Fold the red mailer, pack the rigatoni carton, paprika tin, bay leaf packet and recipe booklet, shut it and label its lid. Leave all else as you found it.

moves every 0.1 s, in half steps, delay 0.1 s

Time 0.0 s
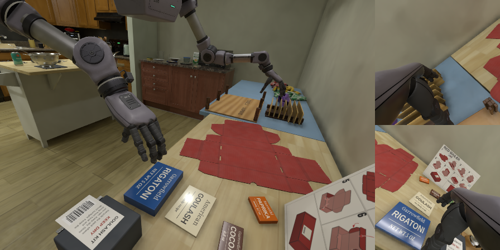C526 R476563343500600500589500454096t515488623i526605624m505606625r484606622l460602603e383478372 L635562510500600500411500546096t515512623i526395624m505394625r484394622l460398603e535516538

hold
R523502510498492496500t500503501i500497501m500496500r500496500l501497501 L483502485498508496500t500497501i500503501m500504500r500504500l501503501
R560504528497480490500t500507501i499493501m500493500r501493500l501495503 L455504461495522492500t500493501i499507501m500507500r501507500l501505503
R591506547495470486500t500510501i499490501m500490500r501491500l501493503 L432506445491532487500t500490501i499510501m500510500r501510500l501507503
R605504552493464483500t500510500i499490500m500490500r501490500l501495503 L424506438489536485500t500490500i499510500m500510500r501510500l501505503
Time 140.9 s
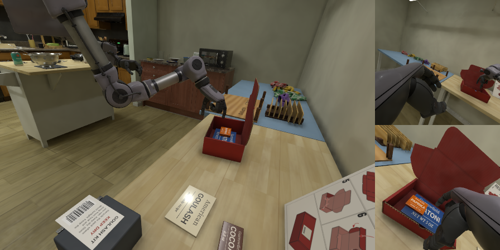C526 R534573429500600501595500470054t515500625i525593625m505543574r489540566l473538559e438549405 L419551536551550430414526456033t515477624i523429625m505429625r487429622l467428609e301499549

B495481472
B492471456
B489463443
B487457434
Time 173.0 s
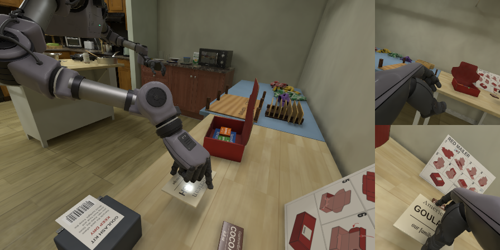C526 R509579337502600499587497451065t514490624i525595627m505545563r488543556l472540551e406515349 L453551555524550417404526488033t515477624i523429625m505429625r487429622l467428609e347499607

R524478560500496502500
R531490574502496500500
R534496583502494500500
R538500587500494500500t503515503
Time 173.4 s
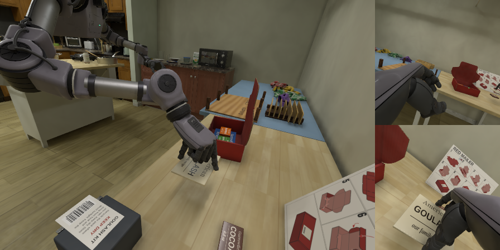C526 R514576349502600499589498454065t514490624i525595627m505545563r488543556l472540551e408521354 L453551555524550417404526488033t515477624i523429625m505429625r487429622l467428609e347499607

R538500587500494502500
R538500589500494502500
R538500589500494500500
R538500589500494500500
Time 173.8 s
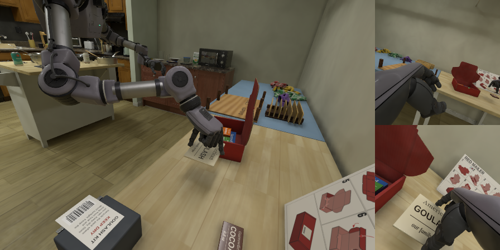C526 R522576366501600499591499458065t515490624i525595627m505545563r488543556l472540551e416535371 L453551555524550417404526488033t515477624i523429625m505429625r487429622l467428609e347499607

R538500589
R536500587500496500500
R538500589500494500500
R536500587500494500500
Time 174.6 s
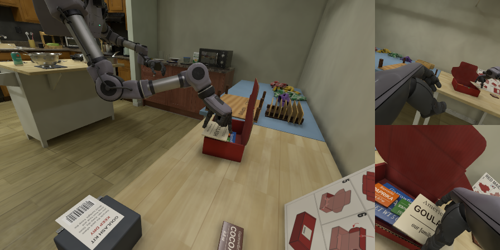C526 R537576403500600499594500465065t515490624i525595627m505545563r488543556l472540551e433545408 L453551555524550417404526488033t515477624i523429625m505429625r487429622l467428609e347499607

R536500587
R534500581500496500500
R531498572502494500500t502515504
R520498550
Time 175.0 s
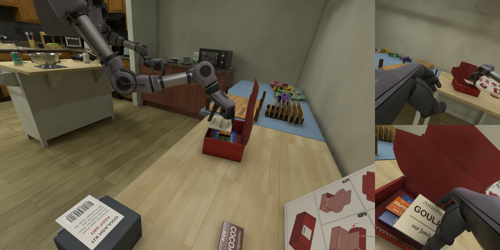C526 R544576420500600500595500468065t514490624i525595627m505545563r488543556l472540551e440542424 L453551555524550417404526488033t515477624i523429625m505429625r487429622l467428609e347499607

R510500525
hold
hold
R500500500
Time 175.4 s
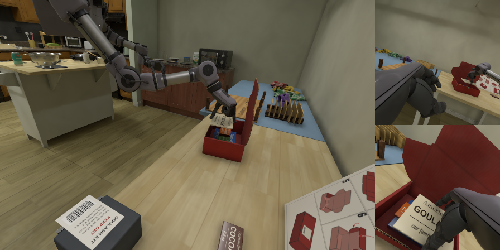C526 R546575425500600500595500470065t514490624i525595627m505545563r488543556l472540551e443540429 L453551555524550417404526488033t515477624i523429625m505429625r487429622l467428609e347499607

hold
R502504500
R514528495
R527554492
R521570491
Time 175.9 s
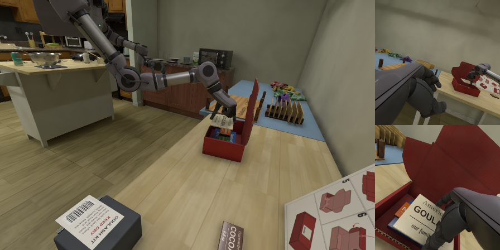C526 R547578425500600500595500470065t514490624i525595627m505545563r488543556l472540551e443539429 L453551555524550417404526488033t515477624i523429625m505429625r487429622l467428609e347499607

R508568497
R500558498
R500538500
R502516500
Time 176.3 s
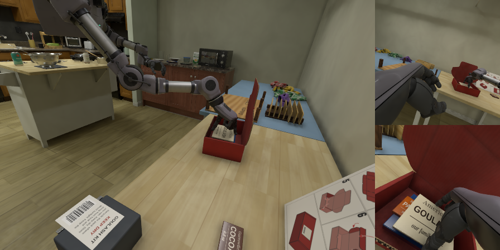C526 R550591424500600500595500470065t514490624i525595627m505545563r488543556l472540551e446538428 L453551555524550417404526488033t515477624i523429625m505429625r487429622l467428609e347499607

hold
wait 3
R498502500
R498504500
hold
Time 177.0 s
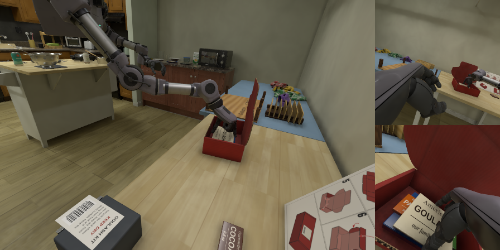C526 R550593424500600500595500470065t514490624i525595627m505545563r488543556l472540551e446538428 L453551555524550417404526488033t515477624i523429625m505429625r487429622l467428609e347499607

hold
hold
Rt501507502i499496501
Rt500499500i500501500
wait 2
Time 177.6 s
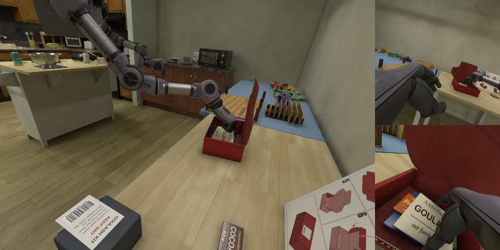C526 R550593424500600500595500470067t514489623i525596627m505545563r488543556l472540551e446538428 L453551555524550417404526488033t515477624i523429625m505429625r487429622l467428609e347499607

Rt500499500i500500499
hold
Rt500499500
hold
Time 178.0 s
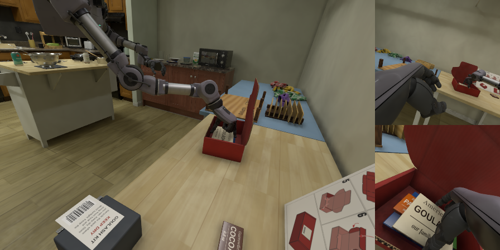C526 R550593424500600500595500470069t514486622i525595627m505545563r488543556l472540551e446538428 L453551555524550417404526488033t515477624i523429625m505429625r487429622l467428609e347499607

hold
hold
R500490500t501502500i500504499
R500472502
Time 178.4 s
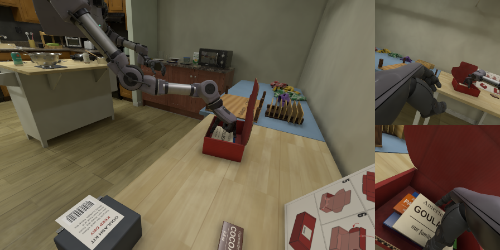C526 R550593424500600500595500470069t514486622i525594628m505545563r488543556l472540551e446538428 L453551555524550417404526488033t515477624i523429625m505429625r487429622l467428609e347499607

R498446500i501505499
R492424499i500506498m500499504r500498504l500499503
R472420498500498502500i500506498m500499506r500499505l501498505
R446428496500494502500i500506498m500500506r500499505l501498506
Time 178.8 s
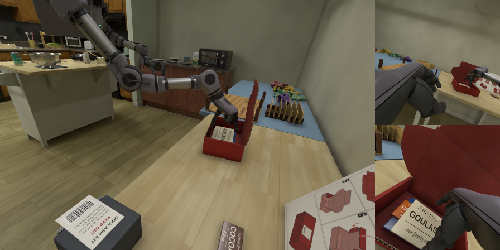C526 R549581424501600500595500470068t515488622i525598627m505544565r488542558l472539553e445539428 L453551555524550417404526488033t515477624i523429625m505429625r487429622l467428609e347499607

R422450498500488502500t500500501m500500506r500499505
R406476503500480500500m500499505r500499505l500500503
R397494511500474500500i500505499l500500502
R393500512500472502500m500500502
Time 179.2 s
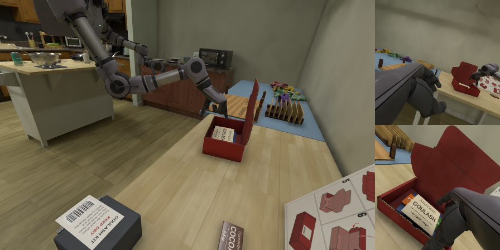C526 R533573424501600500598499480070t515488623i525600626m505544573r489540565l473538558e433546426 L453550555524550417404526488033t515477624i523429625m505429625r487429622l467428609e347499607

R393498512500472502500m500500501
R393498512500472502500
R391500512500472502500i500501500
R393500512502472502500
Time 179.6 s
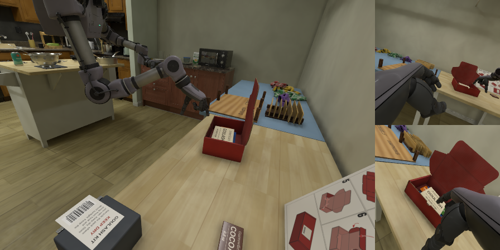C526 R509572427501600499600499501071t515488623i526605625m505543574r489541566l473538559e409553423 L453551555524550417404526488033t515477624i523429625m505429625r487429622l467428609e347499607

R393500512502470502500
R395500512502472502500
R417500510500478502500
R454500505
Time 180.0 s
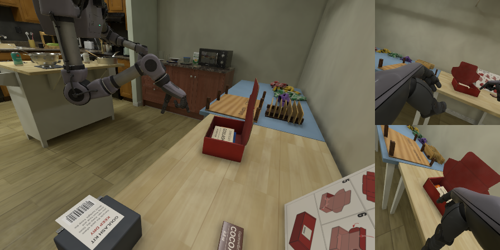C526 R490572429501600500598499518071t515488623i526605625m505543574r489541566l473538559e394555422 L453550555524550417404526488033t515477624i523429625m505429625r487429622l467428609e347499607

hold
hold
hold
B503500497
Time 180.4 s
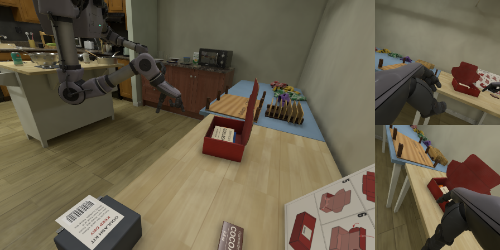C526 R487572429500600499598500521071t515488623i526605625m505543574r489541566l473538559e389554422 L453551555524550417404526488033t515477624i523429625m505429625r487429622l467428609e347499607

B510498490
B522496479
B535493467
B545491456
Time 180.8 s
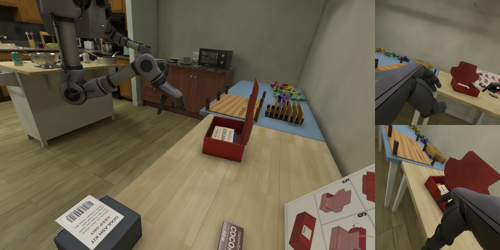C526 R490572425500600500599500517071t515488623i526605625m505543574r489541566l473538559e392554421 L461551552521550416404526492033t515477624i523429625m505429625r487429622l467428609e355499608

B553489447
B560487441
B565486437
B568485434
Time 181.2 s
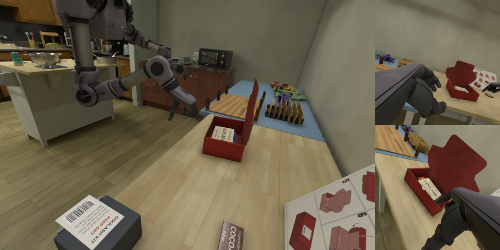C526 R504572407500600500600500502071t515488623i526605625m505543574r489541566l473538559e405554419 L496551537508550414404526507033t515477624i523429625m505429625r487429622l467428609e396499609

B569484432
B566485434
B561486439
B554488446
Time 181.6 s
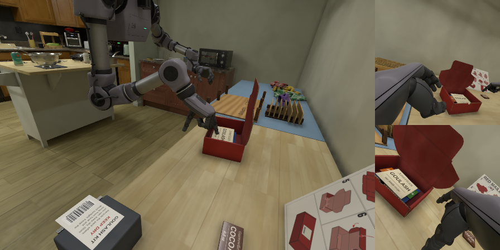C526 R520572380500600500598500481071t515488623i526605625m505543574r489541566l473538559e427554410 L538550508489550414407526527033t515477624i523429625m505429625r487429622l467428609e461499598

B546490455
B535493466
B524496477
R496502504 B512498488
